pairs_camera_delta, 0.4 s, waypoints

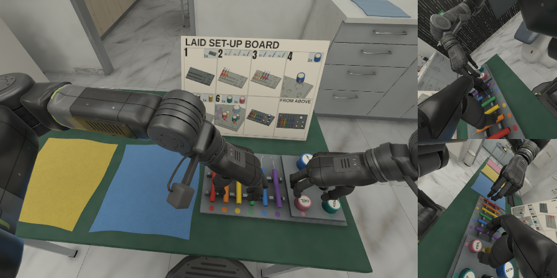R 237 126 443, 1 61 79, -96 -21 17, 43, tips 14 17 124, 24 76 125, 6 76 126, -10 41 66, -22 39 59. L 60 115 417, 1 63 78, -100 -6 7, 45, tips 15 -17 125, 24 -76 125, 6 -76 125, -10 -40 66, -21 -40 59. Base. Head 6 49. Camera 516, -1 -62 -78

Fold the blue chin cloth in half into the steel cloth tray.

R: position x=+0 y=-22 z=-28 rotation rx=-0.1 ry=+0.0 rz=+0.0 grip=-1 thumb thumb_x=+0 thumb_y=-1 thumb_z=+0 index index_x=+0 index_y=+0 index_z=+0 middle middle_x=+0 middle_y=+1 middle_z=+0 little little_x=+0 little_y=+0 little_z=+0 | L: position x=+0 y=+0 z=+0 rotation rx=-0.1 ry=-0.1 rz=-0.1 grip=+1 thumb thumb_x=+0 thumb_y=+1 thumb_z=+0 index index_x=+1 index_y=+0 index_z=+1 little little_x=-1 little_y=+0 little_z=-1 | base forward=+0 left=+0 turn_left=+0.0 | head pan=+0.1 tilt=-0.1
